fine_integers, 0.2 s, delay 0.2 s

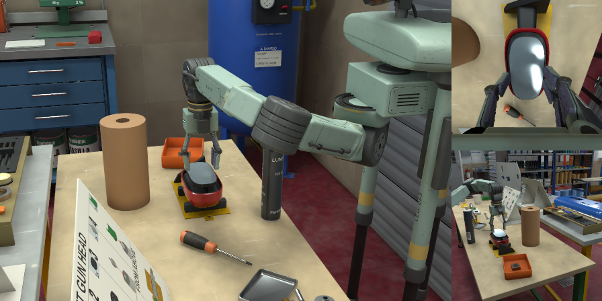R 597 -149 121, 0 0 -100, -100 -4 0, 64. Base. Camera 805 1086 690, -20 -90 -39, -98 21 1
59695,-14857,12131,-22659,21745,19,6357,0,0,0

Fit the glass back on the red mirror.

59671,-14882,16766,-22658,21737,-1,8485,-7,-3,2
